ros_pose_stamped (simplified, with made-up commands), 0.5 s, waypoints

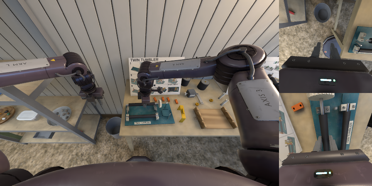R 487 -33 84, 0 0 -100, -100 -5 0, 21. L 459 259 137, 0 0 -100, 4 -100 0, 30. Base. Head 0 50. Camera 134 2 626, 64 0 -77, 0 -100 0
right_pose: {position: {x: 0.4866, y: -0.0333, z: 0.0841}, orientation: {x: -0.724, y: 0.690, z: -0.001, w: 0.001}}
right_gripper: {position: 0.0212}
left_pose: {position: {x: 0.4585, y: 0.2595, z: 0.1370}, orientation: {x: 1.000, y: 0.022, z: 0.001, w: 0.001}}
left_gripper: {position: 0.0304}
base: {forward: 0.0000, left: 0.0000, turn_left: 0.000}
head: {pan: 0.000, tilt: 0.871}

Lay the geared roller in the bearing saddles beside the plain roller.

right_pose: {position: {x: 0.4862, y: -0.0346, z: 0.0649}, orientation: {x: -0.724, y: 0.690, z: -0.002, w: 0.000}}
right_gripper: {position: 0.0001}
left_pose: {position: {x: 0.4586, y: 0.2595, z: 0.1370}, orientation: {x: 1.000, y: 0.022, z: 0.001, w: 0.000}}
head: {pan: 0.001, tilt: 0.872}
